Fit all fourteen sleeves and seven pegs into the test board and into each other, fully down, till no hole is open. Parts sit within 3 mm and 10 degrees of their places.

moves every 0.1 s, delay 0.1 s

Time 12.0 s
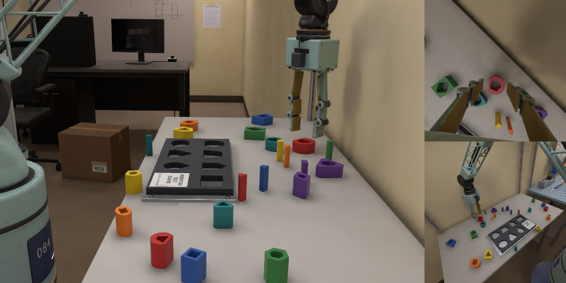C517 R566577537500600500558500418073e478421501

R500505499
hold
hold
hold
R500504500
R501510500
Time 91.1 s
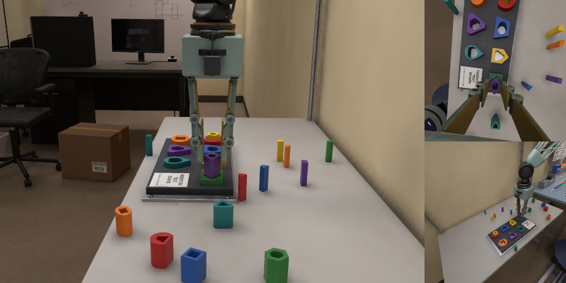C517 R499571465500600500600500498035e438405405

R500505500
R500505500
R500504500
R500505500
R500505500
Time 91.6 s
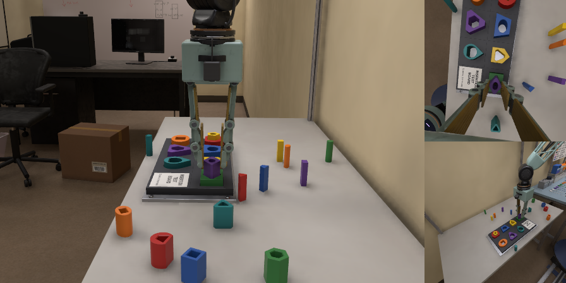C517 R499574465500600500600500498035e439406406

R500505500
R500505500
R500505500
R500505500
R500505500
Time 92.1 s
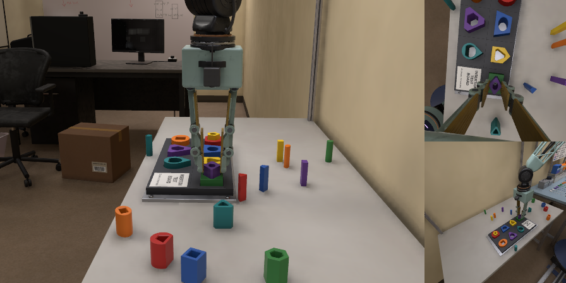C517 R499577465500600500600500498035e440408407

R500505500
R500503500
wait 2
R500500500500500500514
R500500500500500500508
hold
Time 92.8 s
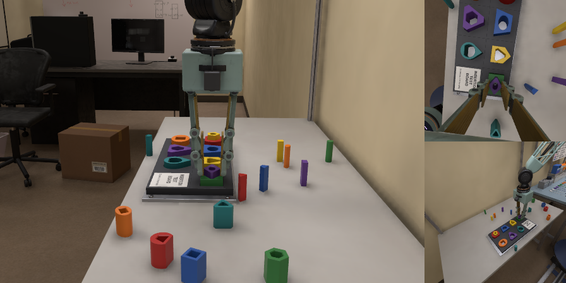C517 R499578465500600500600500498035e441408408

hold
R500498500
R500496500
R500490499
R501484496500501500506
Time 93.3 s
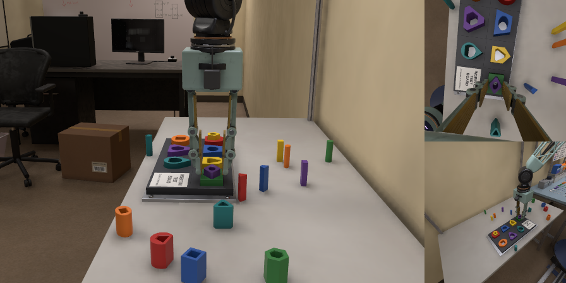C517 R499577465500600500600500498043e440408408

R503480479500506500500
R506482460500513500500
R508488445500519500500
R508496441500522501500
R508502444499522501500
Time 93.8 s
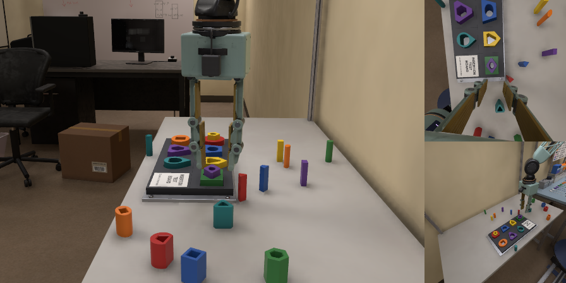C517 R502569447501600501597500477049e437401396

R508504450498519500500
R506507461498514500500
R504508470498509500500
R502509482
R501508492
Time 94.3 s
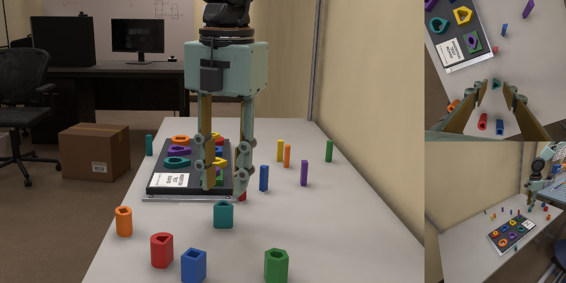C517 R505572425500600502588501452049e438398383

R501506498
R500502499498500500500
R500500500
hold
R500501500
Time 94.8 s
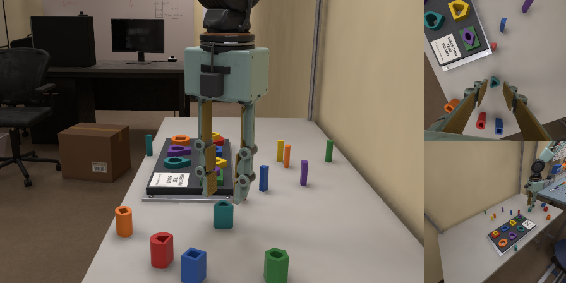C517 R505574424500600500588500452049e440399384

R500505500
R500510500
R500513500
R500513500
R501509500
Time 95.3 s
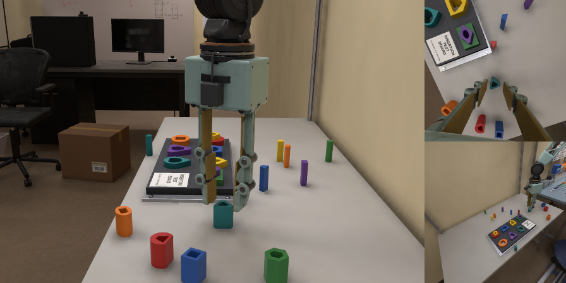C517 R505578424500600500588500452049e442401386

R500506500500499500471
hold
hold
R500500500
hold
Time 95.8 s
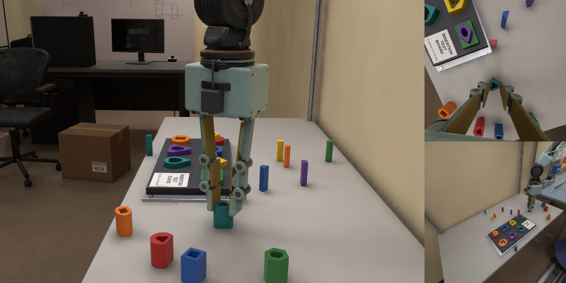C517 R505580424500600500588500453031e444402387

hold
R500499500
R500492501
R500483504
R498473516500498500500
R498468531500494500500
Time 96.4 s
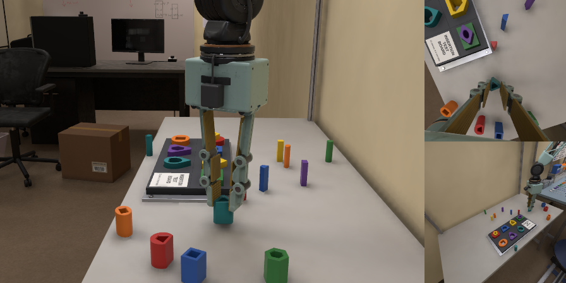C517 R505577424500600500588500452030e442400386

R496473546500490500500
R497483556500487501500
R496491561501485501500
R496496562501485501500
R495499559502486500500
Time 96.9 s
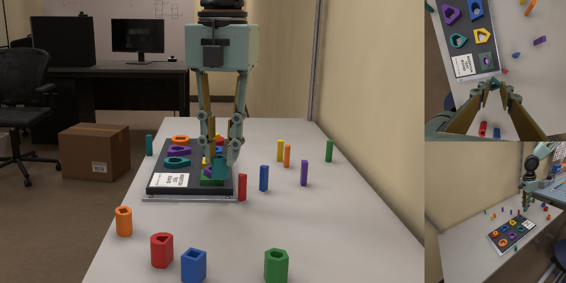C517 R503565449500600498595499470030e436401395

R496501556503487500500
R496501550503488500500
R497502544503489500500
R498503538502492500500
R498505532502494500500
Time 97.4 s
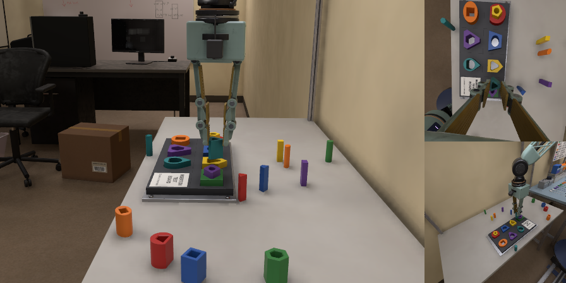C517 R501565477500600498600500493030e437407410

R499507525
R499508517
R500509509
R500508502
hold
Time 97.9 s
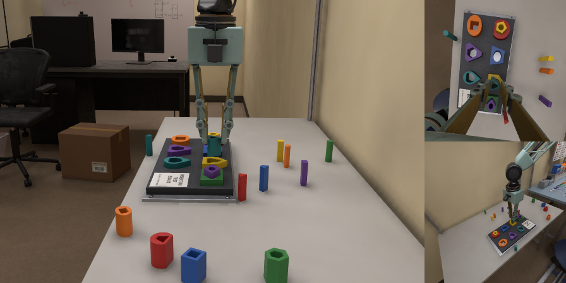C517 R501568489500600499600500498030e439412418

R500501500
hold
hold
hold
R499501499
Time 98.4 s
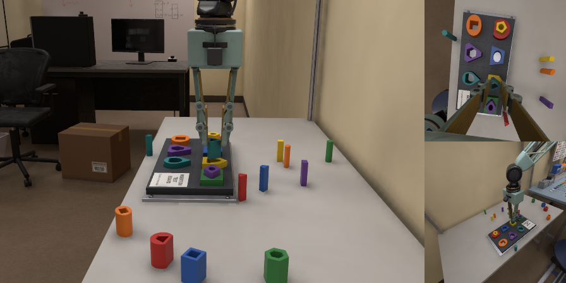C517 R500569488500600500600500498030e439412418

R499503498500499500500
R500504499
R500505500
R500505500
R500506500
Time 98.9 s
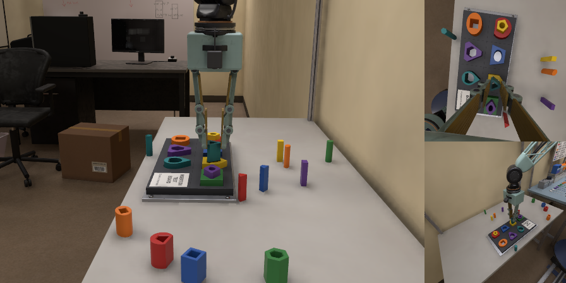C517 R500571488500600500600500499030e439413418

R500505500
R500505500
R500505500
R500506500
R500505500
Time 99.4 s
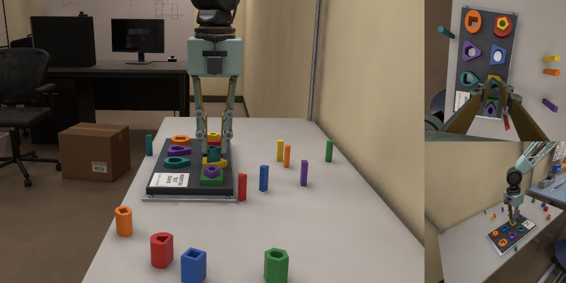C517 R500574488500600500600500499030e440414419

R500505500
R500505500
R500505500
R500504500
R500505500
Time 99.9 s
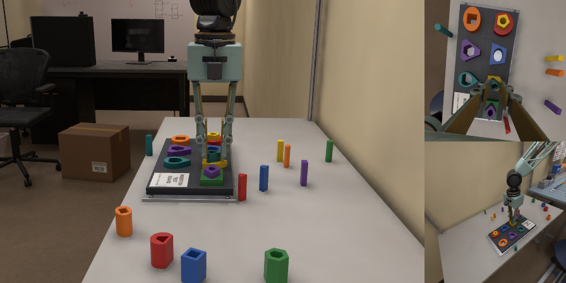C517 R500577488500600500600500499030e441415420

R500505500
R500505500
R500503500
hold
hold
R500501500500500500515
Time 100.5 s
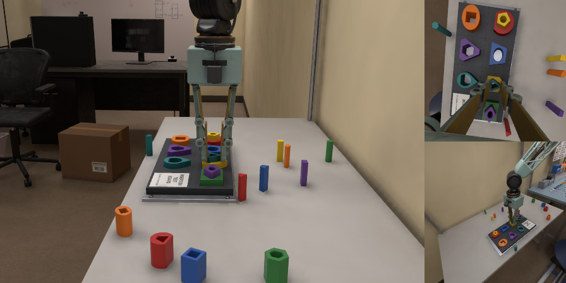C517 R500578488500600500600500499030e442416421

R500500500500500500508
hold
hold
R500499500
R500496500
R500489499
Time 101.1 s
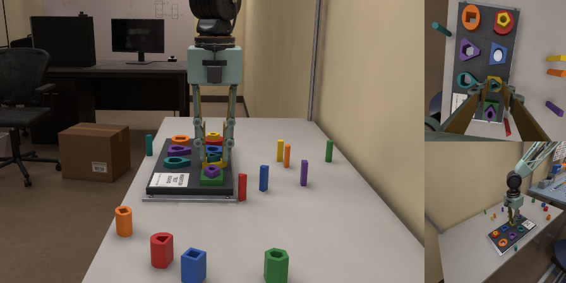C517 R500578488500600500600500499039e442416421

R498482497500500500507
R491476484500498500500
R482474469500496500500
R475482454500493500500
R471494448499490501500
